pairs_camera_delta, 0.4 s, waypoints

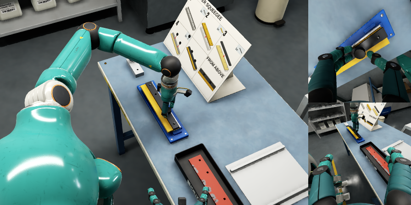R 65 247 933, 4 -40 91, 100 3 -4, 126, tips 0 -75 146, 12 74 147, -12 74 147. L 51 27 1334, -1 63 78, -26 75 -61, 34, tips 0 26 146, 12 -25 147, -12 -25 146. Base. Camera 1120, 1 -63 -77

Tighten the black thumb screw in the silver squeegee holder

R: position x=+0 y=+0 z=+0 | L: position x=+1 y=+1 z=+0 rotation rx=+0.7 ry=-32.1 rz=-39.9 grip=+1 thumb thumb_x=+0 thumb_y=+0 thumb_z=+0 index index_x=+0 index_y=-1 index_z=+0 middle middle_x=+0 middle_y=+0 middle_z=+0
